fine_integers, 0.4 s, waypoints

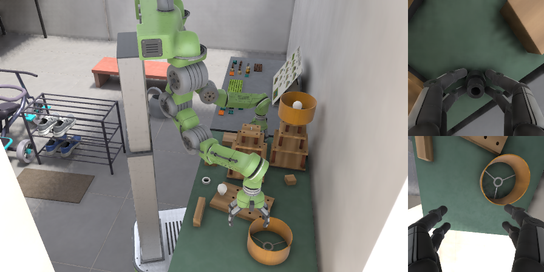R 251 -513 229, 0 0 -100, 98 -21 0, 104, tips 18 -60 147, 18 60 147, -18 60 146, -18 -60 147. L 530 208 21, 0 0 -100, -41 91 0, 33, tips 18 24 146, 18 -24 147, -18 -24 147, -18 24 147. Base. Camera -65 -1324 1228, 15 79 -59, 98 -18 1
25074,-51343,22866,24381,19796,25,10430,1843,-6025,14660,1842,6004,14703,-1842,5982,14640,-1842,-5987,14700,52980,20751,2141,-6606,30684,38,3261,1842,2447,14649,1842,-2415,14669,-1842,-2426,14677,-1842,2444,14681,0,0,0

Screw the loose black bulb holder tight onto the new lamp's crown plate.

25068,-51347,22868,24380,19797,26,10517,1843,-6099,14649,1842,6013,14693,-1842,6020,14715,-1842,-5978,14702,52987,20749,2170,-6608,30686,30,1749,1842,1609,14649,1842,-1626,14670,-1842,-1637,14678,-1842,1554,14682,8,-6,-2
